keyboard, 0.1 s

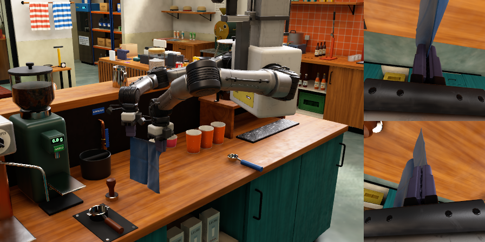R -220 570 1566, 0 100 -1, 16 0 99, 1. L -82 581 1423, -1 100 1, 73 0 69, 2. Base. Camera 815, 0 31 95, 100 -1 0

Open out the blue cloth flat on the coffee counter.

R> x1 L> x2
